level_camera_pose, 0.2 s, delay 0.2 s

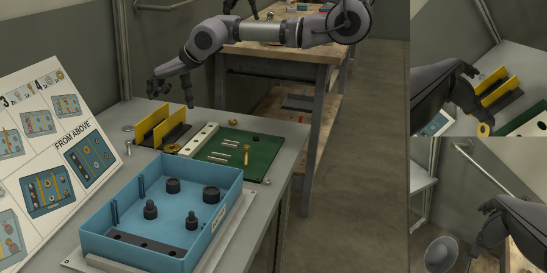R 130 271 1566, 0 100 0, -92 0 39, 96, tips 15 -12 123, 26 105 124, 5 106 125, -16 106 122, -40 102 103. L -90 408 1071, -7 100 4, 88 8 -47, 96, tips 15 12 123, 26 -105 124, 5 -106 125, -11 -41 70, -27 -37 65. Base. Camera 513, 0 44 90, 100 0 0
R533568641500600500408500539096t500500500i500500500m500500500r500500500l500500500 L478602518493600504588508453096t500500500i500500500m500500500r500500500l500500500 B500500500

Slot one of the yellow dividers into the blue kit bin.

L477603518493600504588508453093t500493501i499507501m500508500r500501497l500499494
